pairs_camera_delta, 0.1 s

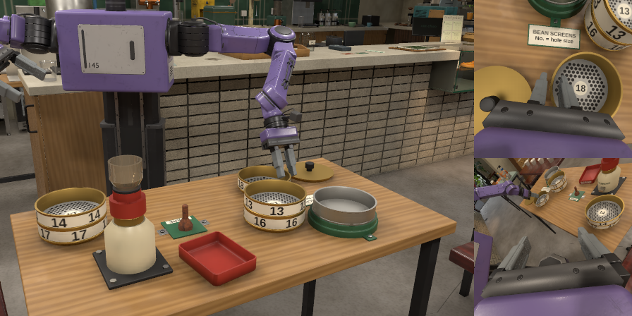R -493 -174 1077, 84 52 17, -22 61 -76, 94. L 135 39 1244, 18 97 -18, -92 11 -37, 25. Base. Camera 491, 2 -94 -34

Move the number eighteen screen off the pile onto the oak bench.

L: position x=+0 y=-5 z=-1 rotation rx=+0.0 ry=+0.0 rz=+0.1 | base forward=+0 left=+0 turn_left=+0.0
